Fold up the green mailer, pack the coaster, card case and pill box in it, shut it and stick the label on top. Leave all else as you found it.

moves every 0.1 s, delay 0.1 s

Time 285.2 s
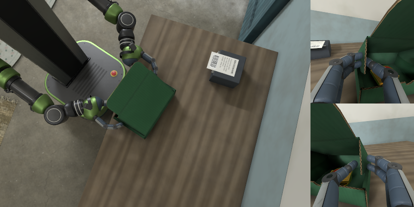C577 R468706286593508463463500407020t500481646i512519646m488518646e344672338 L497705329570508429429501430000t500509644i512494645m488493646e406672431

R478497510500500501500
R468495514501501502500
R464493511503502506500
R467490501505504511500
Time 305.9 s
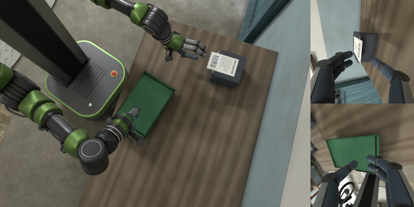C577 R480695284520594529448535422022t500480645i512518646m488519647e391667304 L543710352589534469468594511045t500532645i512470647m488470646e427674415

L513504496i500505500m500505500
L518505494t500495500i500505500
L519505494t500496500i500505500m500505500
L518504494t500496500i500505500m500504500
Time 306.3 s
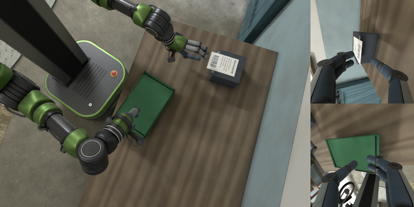C577 R480695284520594529448535422022t500480645i512518646m488519647e391667304 L546711351589534469468594511037t500528645i512474647m488474646e430674413

L517502495t500496500i500505500m500504500
L515501495t500496500i500505500m500504500
L514500495t500496500i500505500m500504500
L510500497t500496500i500505500m500504500
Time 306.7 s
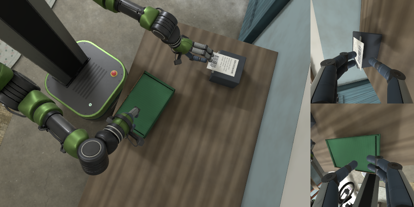C577 R480695284520594529448535422022t500480645i512518646m488519647e391667304 L552712349589534469468594511028t500523645i512479647m488478646e435674410

Lt500496500i500505500m500504500
Lt500496500i500505500m500504500
Lt500496500i500505500m500504500
Lt500496500i500505500m500504500
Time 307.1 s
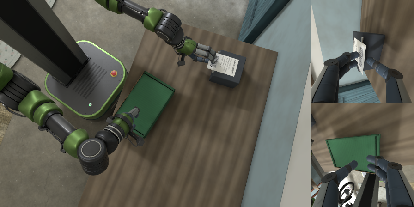C577 R480695284520594529448535422022t500480645i512518646m488519647e391667304 L555712348589534469468594511018t500519645i512485647m488483646e437673409

Lt500496500i500505500m500504500
L499500500t500496500i500505500m500504500
Lt500496500i500505500m500504500
Lt500496500i500505500m500504500
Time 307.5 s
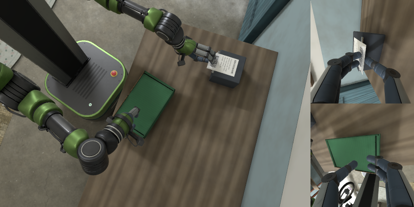C577 R480695284520594529448535422022t500480645i512518646m488519647e391667304 L555712348589534469468594511008t500514645i512490647m488487646e437673409

Lt500496500i500504500m500504500
Lt500496500i500500499m500505500
Lt500496500i500500499m500505500
Lt500499500i500503499m500499500
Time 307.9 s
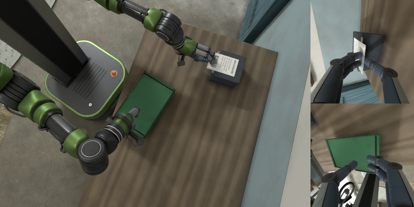C577 R480695284520594529448535422022t500480645i512518646m488519647e391667304 L555712348589534469468594511001t500510645i512493647m488492646e437673409

Lt500497499i500506499m500502499
L498497501t500494497i500508498m500504498
L496495502m500505498
L494494502t500493497i500508497m500505498
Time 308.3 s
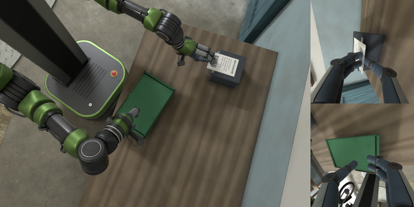C577 R480695284520594529448535422022t500480645i512518646m488519647e391667304 L555712348589534469468594511000t500509645i512494647m488493646e437673409

L492493503
L490490504
L489486504
L490482503
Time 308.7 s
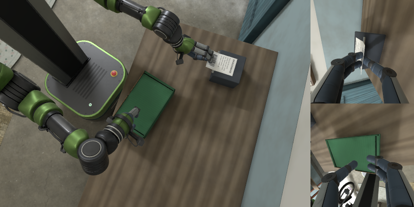C577 R480695284520594529448535422022t500480645i512518646m488519647e391667304 L553710349589534469468594511000t500508645i512495647m488494646e435674410

L490478503
L491472503
L491467503
L492462502
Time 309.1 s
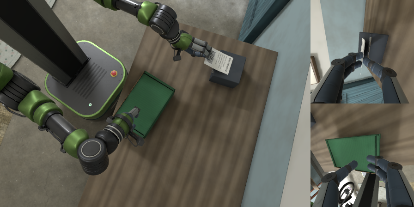C577 R480695284519594529448535422022t500480645i512518646m488519647e391667304 L550703350589534469468594511000t500508645i512495647m488494646e433674411

L492462502
L494471502
hold
hold
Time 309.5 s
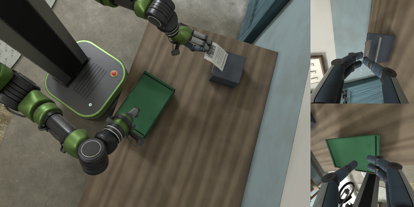C577 R480695284520594529448535422022t500480645i512518646m488519647e391667304 L548692350589534469468594511000t500508645i512495647m488494646e432674411

hold
L499498500500499499500
hold
hold
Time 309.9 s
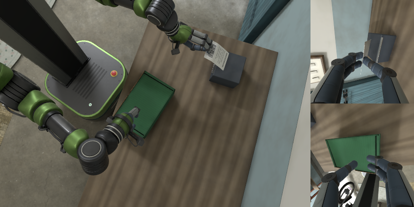C577 R480695284520594529448535422022t500480645i512518646m488519647e391667304 L548691350589534470468594511000t500508645i512495647m488494646e432674411

L499499501500500500500
L497499499
L485498485500502500500
L471497469501504501500
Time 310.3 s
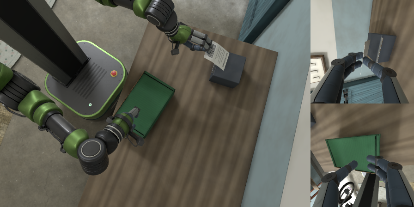C577 R480695284520594529448535422022t500480645i512518646m488519647e391667304 L547691350589534470468594511000t500508645i512495647m488494646e432674411

L459496458501505501500
L452496454501506501500
L449496454500506501500
L447496455500507500500
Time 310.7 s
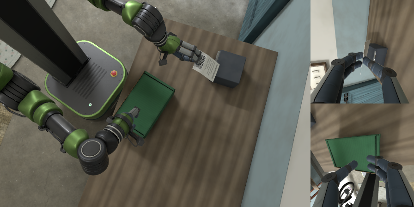C577 R480695284520594529448535422022t500480645i512518646m488519647e391667304 L535690337587535465468594514000t500508645i512495647m488494646e430674411

L445497458500507500500
L443498460500507500500
L441499464500506500500
L439499466500506500500
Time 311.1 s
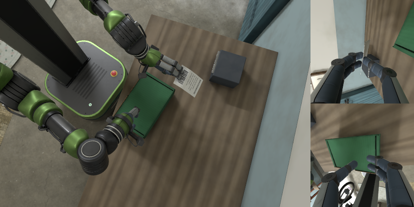C577 R480695284520594529448535422022t500480645i512518646m488519647e391667304 L518689323585535460469594516000t500508645i512495647m488494646e428674411

L437500469500507500500
L436501472499507500500
L436503475499507499500
L439505479499506499500
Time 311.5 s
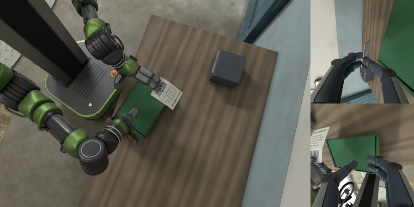C577 R480695284520594529448535422022t500480645i512518646m488519647e391667304 L498690313582535454470594518000t500508645i512495647m488494646e426674413

L453510483499505499500
L469516487
L484521493500502501500
R502501504 L492523497501501502500
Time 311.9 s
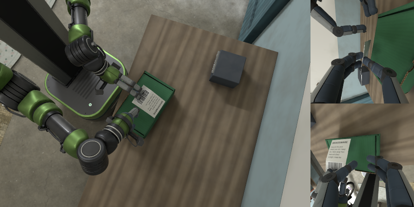C577 R480695284520594529448535422022t500480645i512518646m488519647e391667304 L483693307580533450472594519000t500508645i512495647m488494646e425674414

R512505519 L495521501502501504500
R524510537 L495519503502501504500
R532514549499499500500 L494518505503500504500
R534517552 L494517505503500504500
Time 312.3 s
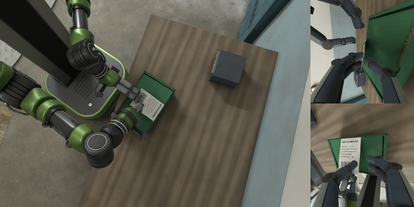C577 R484697290519594529448535422022t500480645i512518646m488519647e392667305 L482700307578537450469593521000t500508645i512495647m488494646e424674415

R528520543 L494516505503500505500
R520523531 L495515504
R511523518 L496510503502500503500
R505520509
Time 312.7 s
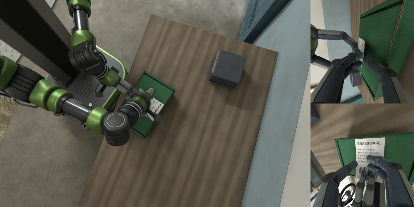C577 R493703303519594528449534421022t500480645i512518646m488519647e395667310 L480706308576542451465591523000t500508645i512495647m488494646e424674415

R502517503 L498502501
R501515501
R500511501
Ri500501501
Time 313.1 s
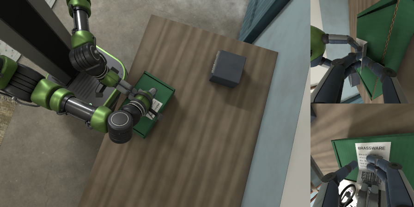C577 R494708304519594528449534421019t500480645i512517645m488516646e396667310 L480707308576544452464590524000t500508645i512495647m488494646e424674415

hold
R500506502i500504502m500504502
Ri500505503m500505502 L499498500
Rm500506502
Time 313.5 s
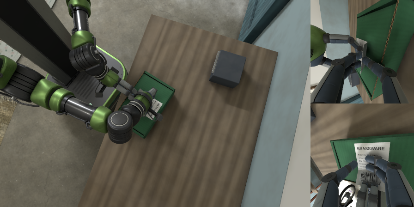C577 R494708304520594528449534421018t500480645i512515645m488515645e396666310 L480707308576544452464590524000t500508645i512495647m488494646e424674415

R500506502i500506503m500507503 Lt500495498i500505498m500503499
R500508502i500507504m500508503 Lt500498499i500502499m500501499
R500510502i500508504 L499497500t500501500i500499500m500499500
R500512502m500509504 Lt500502500i500498500m500498500
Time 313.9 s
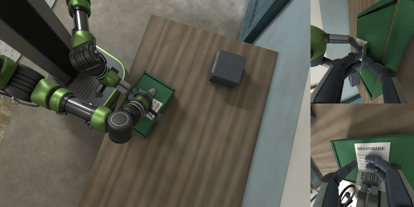C577 R494708304520594528449534421018t500480645i512515645m488515645e396666310 L479707308576544452464590524000t500509645i512495647m488494646e424674415

R500514502i500509504m500510504 L499497500t500503500i500496500m500496500
Ri500510505m500511504 L497498502t500504499i500495500m500495500
R500514502i500512505 L495498503t500505499i500492499m500494500
Ri500513505m500513505 L494498504t500504499m500495501
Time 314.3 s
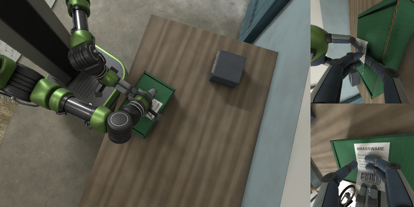C577 R494709304520594527449534421017t500480645i512514645m488514645e396666310 L479706309576543452464590524008t500516646i512491647m488490646e424674415

Ri500514505m500514505 L492498505
Ri500515506m500515506 L490499507i500498500
Ri500516506m500517506 L489499508t500498498m500499500
Ri500517506m500518506 L488499509t500497497
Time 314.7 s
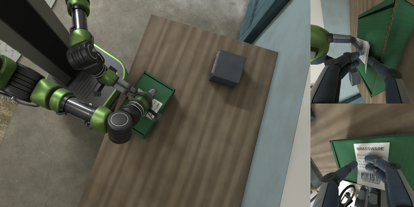C577 R494709304520594528449534421017t500480645i512514645m488514645e396666310 L478706309576543451465590524018t500520647i512486646m488486647e424674416

Ri500519506m500519506 L487499509t500496497
Ri500520507m500520506 Lt500494496
Ri500521507m500521506 L490498507t500493496
Ri500522507m500522506 L495498504t500496499
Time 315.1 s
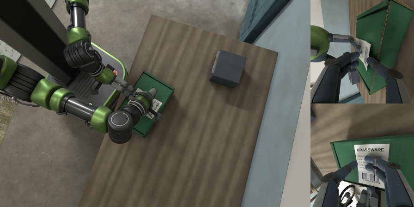C577 R494709304520594528449534421017t500480645i512514645m488514645e396666310 L475706311576543451464590524015t500517644i512486646m488486646e424674418

Ri500523506m500522506 Lt500499501
Ri500523506m500522506 Lt500500502
Ri500524506m500523506
Rm500524506
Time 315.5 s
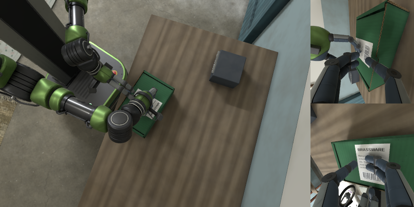C577 R494708304520594528449534421018t500480645i512515646m488515646e396666310 L474705312576543451464590524013t500515645i512486646m488486646e424674419

Ri500525506
Ri500526505m500525505 L502501499
Rm500525505 L503502498
Ri500527505m500526505
hold
Ri500527505m500526505
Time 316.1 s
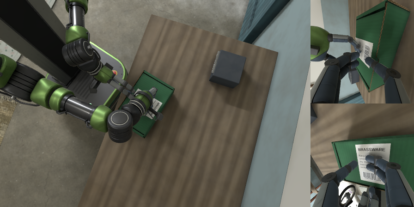C577 R495708304520594528449534421019t500480645i512516646m488516646e396666310 L474706312576543451464590524013t500515645i512486646m488486646e424674419

Ri500528505m500527505
hold
Ri500528505m500527505
R498513499i500529505m500528505 L497500501
R498504499500500502500 L487500508
R499497497498500503500i500529505 L477503514
R501496493493500506500i500529504m500528504 L472508516500500501500
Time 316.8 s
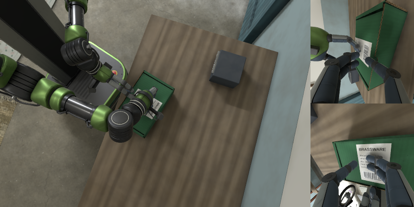C577 R495707305520594527449534421022t500480645i512519647m488519647e396666310 L473706313576543451464590524013t500515645i512486646m488486647e424674419

R503498489488500509500 L473513513501500501500
R505501487484499511500i500518501m500516501 L479521508501499502500
R506504486483499511500i500510500m500508500 L487526502502499502500
R505507488485499510500i500503500m500500499 L496526498
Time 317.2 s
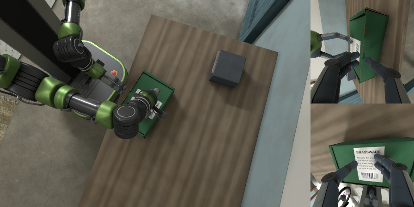C577 R496706301511598515447518417041t500480645i512537650m488539651e400665310 L465710317576545452463589525013t500515645i512486646m488486647e423674425

R503509491489500508500i500497499m500494499 L503522495
R499511496i500494499m500489499 L508518493500500501500
R493512502497500502500i500491499m500483497 L510515493
R485511508i500490499m500482497
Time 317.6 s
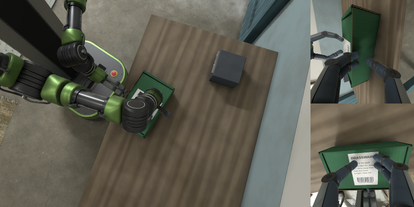C577 R497708298503600503446504416037t500480645i512534649m488535649e405662310 L466718315575546453461589525013t500515645i512486646m488486647e424674423

R478510514i500488499m500482496
R473509518i500487499m500492498 L501502500
R471508520i500489500m500498500
R470507520i500492501m500501501 Li500499501
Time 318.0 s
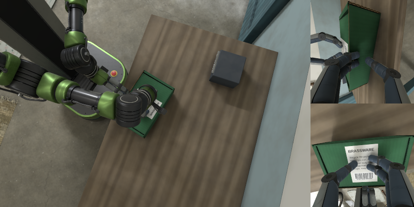C577 R491709302503600501447503416022t500480645i512521646m488517646e400665313 L467719314575546453461589525012t500515645i512486646m488486646e424674422

R470506519 Lm500499501
R471504518m500502501
R474498515i500503502m500503501 Lm500498501
R481486511i500505502m500504501 Li500498501
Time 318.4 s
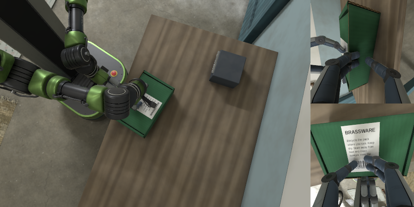C577 R483709307503600502447503415017t500481645i512512646m488516646e392669316 L467719314575546453461589525012t500515645i512486646m488486646e424674422

R489477507i500506502m500504501
R495479503i500504500m500501500
hold
R498495501m500499500
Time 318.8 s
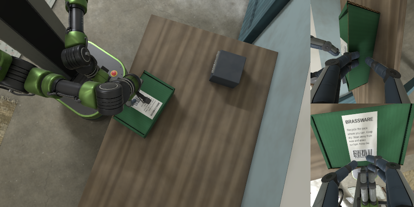C577 R479704309503600503447504416021t500481645i512518647m488520647e388670318 L467719314575546453461589525013t500515645i512486647m488486647e423674422

Lm500498500
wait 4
L498499501i500498500
hold
Lm500500501
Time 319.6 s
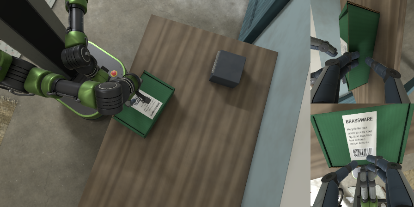C577 R479703309502600503447504416021t500481645i512519647m488519647e388670317 L467719314575547453461589525013t500515645i512485647m488485646e424674422

Li500501500m500501500
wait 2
R490488502t500494500i500506500m500506500 L497484509t500507500i500495500m500495500
R479478502t500486500i500514500m500514500 L497470518t500515500i500486500m500486500
R465479496t500478500i500522500m500521500 L505463531t500522500i500478500m500478500
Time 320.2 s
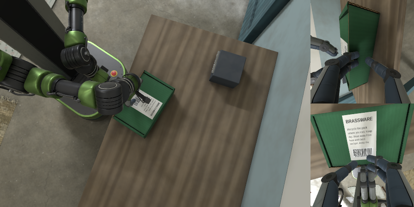C577 R479703309502600503447504416023t500479645i512519647m488520647e388670318 L467718315575547453461589525015t500516645i512485647m488484647e423674423

R455488489 L516465540t500521500i500478500m500478500
R448497482 L524469546
R446501480t500496500 L529470549
R441504477t500511501m500502500 L533471551i500490501
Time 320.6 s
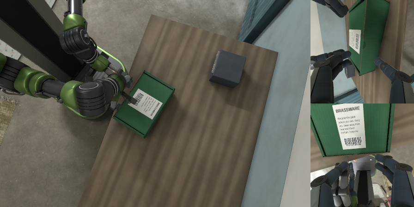C577 R467697307504600503446505416075t500447645i512539647m488539647e380672319 L470707325574547452461588526058t500540645i512468646m488462647e422673432

R442505478t500522502 L536471551i500486502m500499500
R460502485t500507500 L531471551i500496500
R477501492t500502500 L529471550
Rt500499500 L530471550i500501500
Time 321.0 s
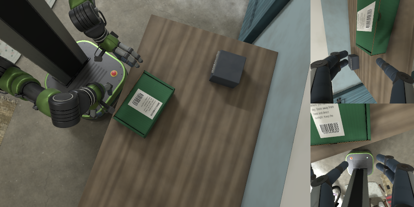C577 R450699300503600503446504416065t500459646i512541647m488540647e368674322 L480698341574547452461588526066t500542645i512458647m488459647e414670442

L529472547
L520480535
L510488520
hold
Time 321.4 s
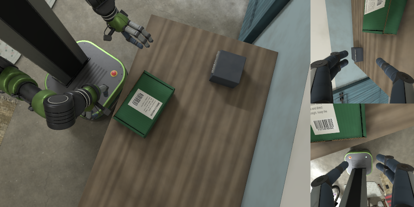C577 R448699299503600503447504416066t500458646i512541647m488540647e367674323 L489690356575547453461588525066t500542645i512459647m488459647e402668444

hold
hold
hold
hold
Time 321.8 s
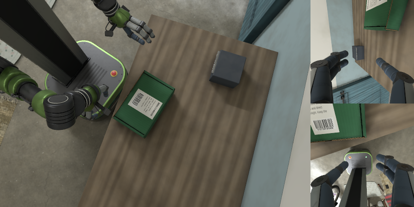C577 R448699299502600503447504416066t500458646i512541647m488540647e367674323 L490689358575546453461589525066t500542645i512459647m488459647e401668444

hold
hold
hold
hold
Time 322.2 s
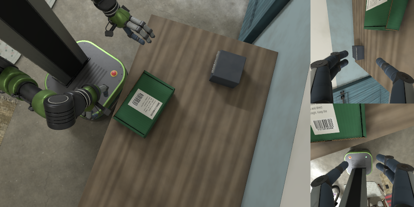C577 R448699299502600503447504416066t500458646i512541647m488540647e367674322 L490689358575546453461589525066t500542645i512459647m488459647e401668444

hold
hold
hold
hold
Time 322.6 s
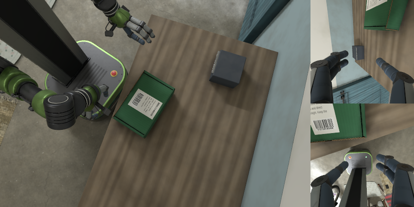C577 R448699299502600503447504416066t500458646i512541647m488540647e367674322 L490689358575546453461589525066t500542645i512459647m488459647e401668444

done
